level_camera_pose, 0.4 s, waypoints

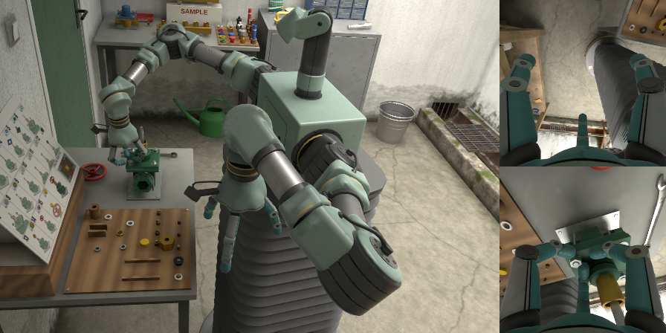R -326 855 1205, 8 99 10, 62 -13 78, 24, tips 0 -20 133, 16 10 132, -17 12 133. L 28 601 626, 0 100 0, -73 0 68, 142, tips 0 82 147, 71 -41 147, -71 -41 147. Base. Camera 967, 5 57 82, 100 -9 0
R418714551508599510562487578024t500500500i500500500m500500500 L507650406500600500427500568142t500500500i500500500m500500500 B500500500

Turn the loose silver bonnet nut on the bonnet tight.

R423714544508599510562488578011t500501499i501500500m503498498 L506650407500600500427500568142 B500499500
